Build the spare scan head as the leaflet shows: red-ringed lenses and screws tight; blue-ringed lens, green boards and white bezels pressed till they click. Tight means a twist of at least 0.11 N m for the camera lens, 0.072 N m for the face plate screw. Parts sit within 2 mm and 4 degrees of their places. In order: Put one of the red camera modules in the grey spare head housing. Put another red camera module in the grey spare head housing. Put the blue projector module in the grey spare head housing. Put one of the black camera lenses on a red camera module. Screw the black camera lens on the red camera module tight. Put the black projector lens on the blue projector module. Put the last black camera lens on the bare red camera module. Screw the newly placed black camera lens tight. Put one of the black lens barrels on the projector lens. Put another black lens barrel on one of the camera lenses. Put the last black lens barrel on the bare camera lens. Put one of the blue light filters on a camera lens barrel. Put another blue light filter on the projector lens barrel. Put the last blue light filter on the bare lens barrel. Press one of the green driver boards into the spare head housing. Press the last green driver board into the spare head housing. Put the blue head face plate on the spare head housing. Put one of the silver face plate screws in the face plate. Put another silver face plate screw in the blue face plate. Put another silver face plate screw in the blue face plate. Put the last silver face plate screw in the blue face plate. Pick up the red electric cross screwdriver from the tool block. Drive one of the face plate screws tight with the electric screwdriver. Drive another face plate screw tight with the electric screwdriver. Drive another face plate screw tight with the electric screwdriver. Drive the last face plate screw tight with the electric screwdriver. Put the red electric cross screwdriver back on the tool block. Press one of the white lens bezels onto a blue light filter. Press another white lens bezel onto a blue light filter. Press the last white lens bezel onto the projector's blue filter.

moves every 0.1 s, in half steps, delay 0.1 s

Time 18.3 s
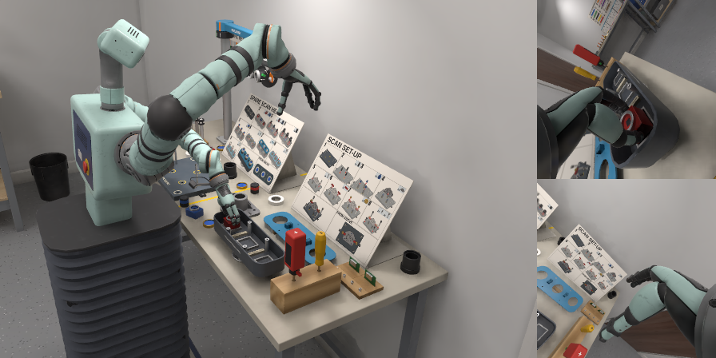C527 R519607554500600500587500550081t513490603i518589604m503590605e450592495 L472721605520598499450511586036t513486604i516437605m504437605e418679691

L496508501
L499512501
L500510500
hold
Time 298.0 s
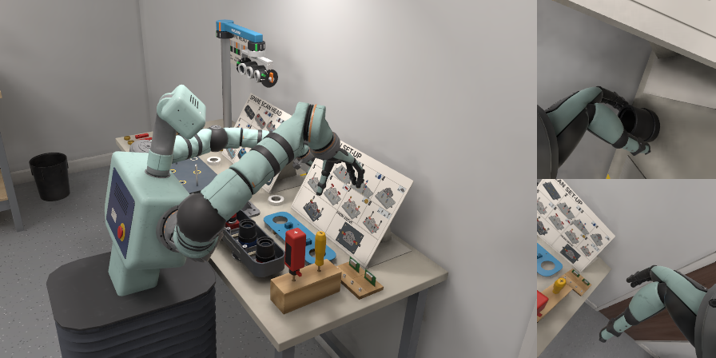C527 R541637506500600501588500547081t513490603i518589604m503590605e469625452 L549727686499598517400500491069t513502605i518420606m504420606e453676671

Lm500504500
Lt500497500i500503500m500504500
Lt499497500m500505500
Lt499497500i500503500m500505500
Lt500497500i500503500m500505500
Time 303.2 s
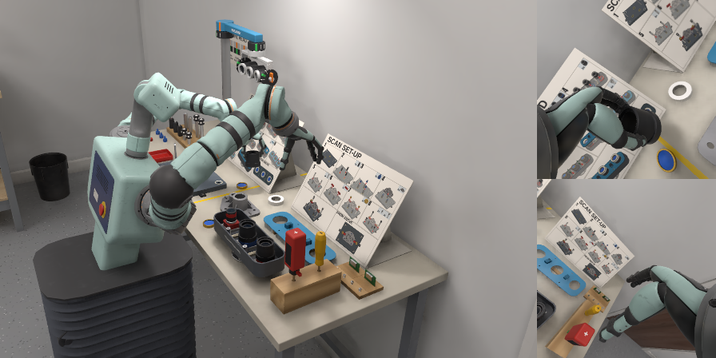C527 R519637541500600501587500549081t513490603i518589604m503590605e450625482 L485700691500600500403500475045t513492605i518434605m503434605e397654714

B493552505
B494545504
B495535503
B497523502
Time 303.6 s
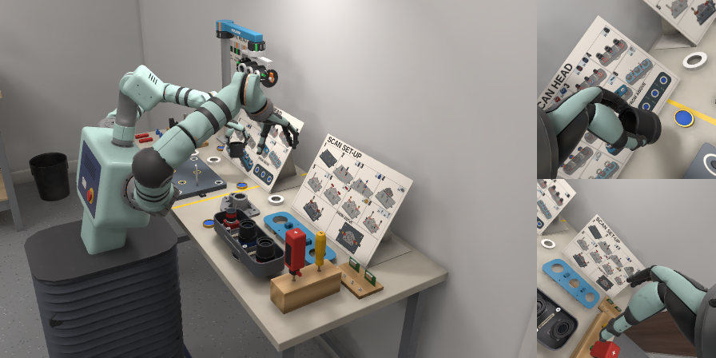C527 R505636561500600501587500550081t513490603i518589604m503590605e437625502 L470700711500600499403500474045t513492605i518434605m503434605e381654733

B499510501
L503494492
Li498514497m501508498
hold
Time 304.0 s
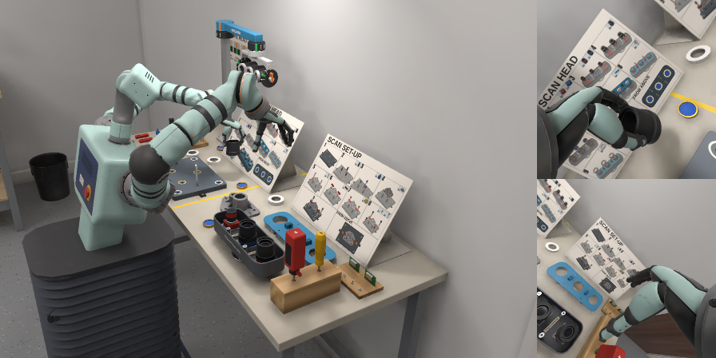C527 R504637564499600501586500550081t513490603i518589604m503590605e434625507 L468700714500600500404499474045t513492605i518434605m503434605e377654738

hold
hold
hold
hold
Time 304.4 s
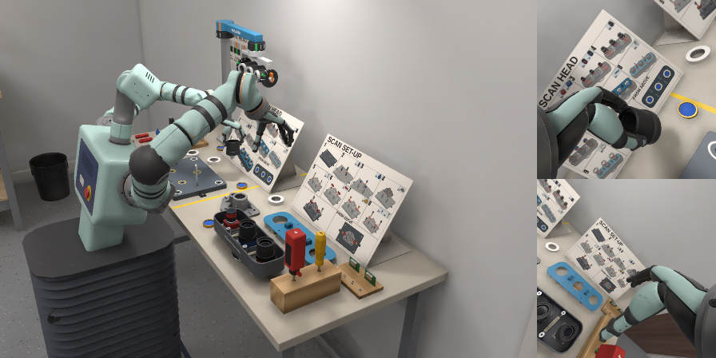C527 R503637564500600501586500550081t513490603i518589604m503590605e434625507 L467700714500600499404500474045t513493605i517434605m504435605e376654738

hold
hold
L498494480503510500500
L498490456504520502500
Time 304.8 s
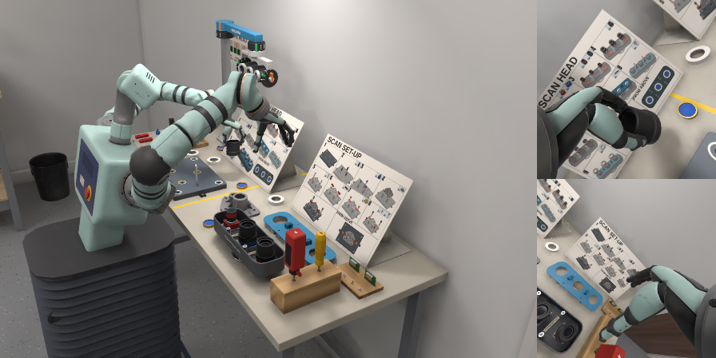C527 R504637564500600501586500550081t513490603i518589604m503590605e434625507 L468700713500600500403500475045t513493605i517434605m504435605e377654738

L499486425506522500500
L502484401504522499500
L502484392503520500500
L502484390503518500500
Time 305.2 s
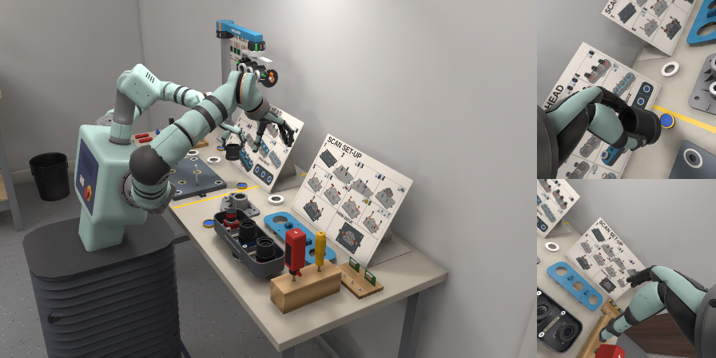C527 R504637564500600501586500550081t513490603i518589604m503590605e434625507 L468697696500600504400500491045t513493605i517435605m504435605e383653736

L501486391503518500500
L499488392503520500500
L499488392504520499500
L501488391504520499500
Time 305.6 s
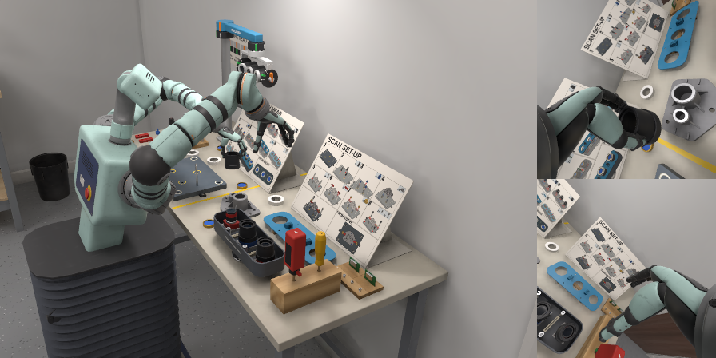C527 R504637564500600501586500550081t513490603i518589604m503590605e434625507 L469695671500600507400500506045t513493605i517435605m504435605e397649730

L501488391504520499500
L499488392504520499500
L499486392501520499500
L498484394501518499500t500479497
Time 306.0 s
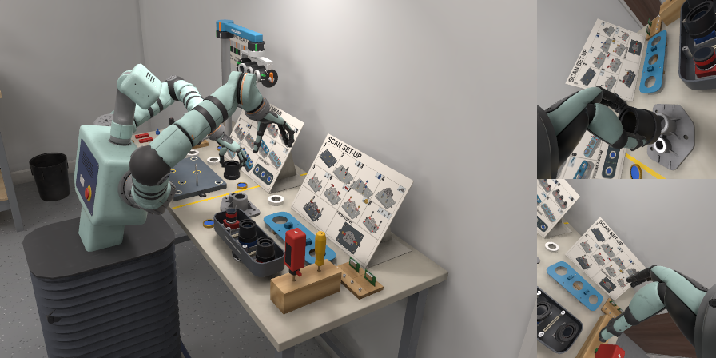C527 R504637563500600501586500550081t513490603i518589604m503590605e434625507 L471693647502599511402500521045t513493605i517435605m504435605e413645716

L499482395503518497500
L500482394503518497500
L499488392503520497500
L499498398503522497500
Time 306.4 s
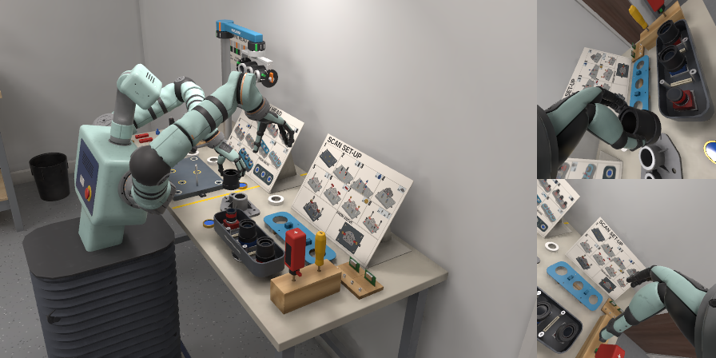C527 R504637563500600501586500550081t513490603i518589604m503590605e434625507 L471690623504599514406499534045t512493605i517435605m504435605e424640699

L499518416502522496500
L500536441502522496500
L499540469500514497500
L498534491499506499500
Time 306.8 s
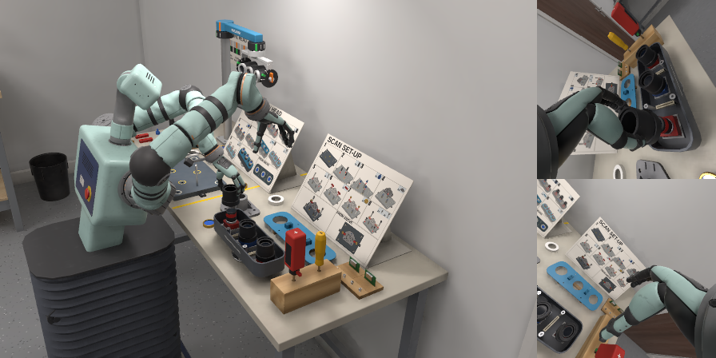C527 R504637563499600501586500550081t513490603i518589604m503590605e434625507 L472696606508598516413500549045t512493605i517435605m504435605e431644684

L497518503
L497502503
hold
hold
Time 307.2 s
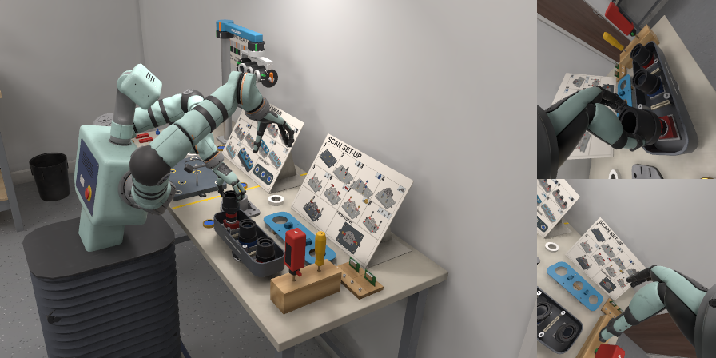C527 R504637564500600501586500550081t513490603i518589604m503590605e434625507 L472700606509598515413500550045t512493605i517435605m504435605e433647683

hold
hold
L497496503
L498498504
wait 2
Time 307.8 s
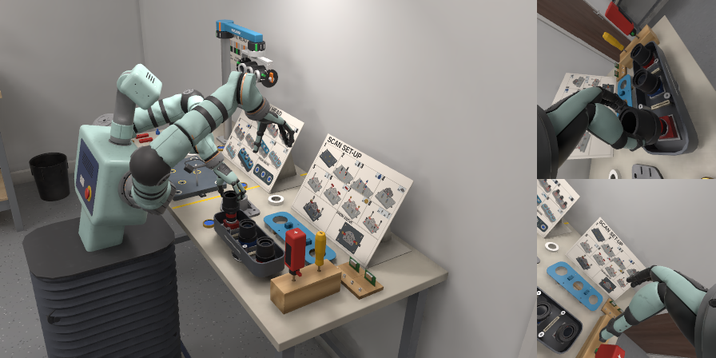C527 R504637563500600501586500550081t513490603i518589604m503590605e434625507 L472700606509599515413500550045t512493605i517435605m504435605e433647684

hold
L496496498499500501500
L496498496497500503500
L497502494497500503500
L497506497
